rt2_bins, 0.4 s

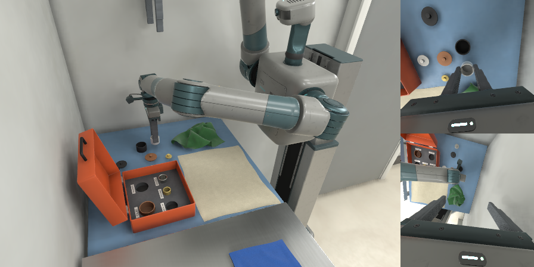R 503 -280 513, 0 0 -100, 9 -100 0, 128. L 557 -190 57, 0 0 -100, 0 -100 0, 39. Base. Camera 673 789 749, -26 -78 -57, -95 31 2

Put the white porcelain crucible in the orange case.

0 128 128 128 128 128 128 0 129 171 165 128 128 128 185 128 128 128
